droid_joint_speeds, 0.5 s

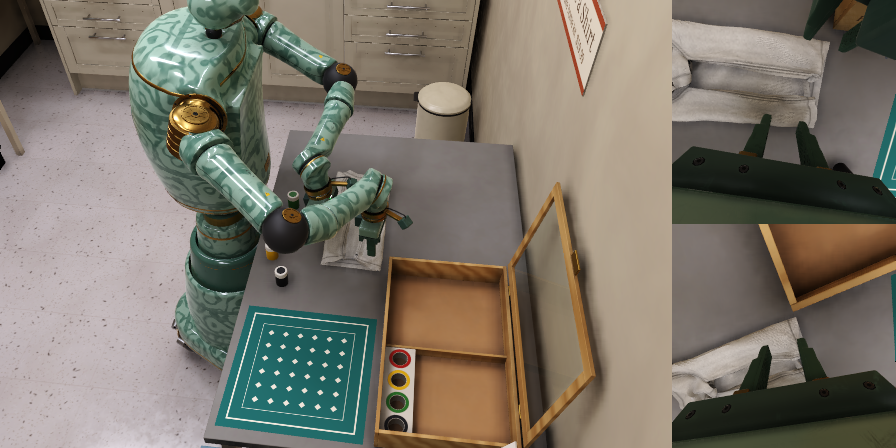R joints 80 45 -96 102 100 -86 -84, 460 -203 74, 3 5 -100, -18 -98 -6, 37. L joints 79 -15 -103 85 91 -99 127, 344 -157 79, 22 -3 -98, -15 -99 0, 36. Torso joints 352. Base. Camera 498 -1273 1261, -9 69 -72, 99 11 -1

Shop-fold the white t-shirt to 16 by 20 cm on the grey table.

[-0.02, -0.04, 0.03, -0.09, 0.02, -0.03, -0.46, 0.65, -0.08, -0.21, -0.04, -0.25, -0.10, 0.04, -0.11, 0.65, 0.000, 0.000, 0.000, 0.000]
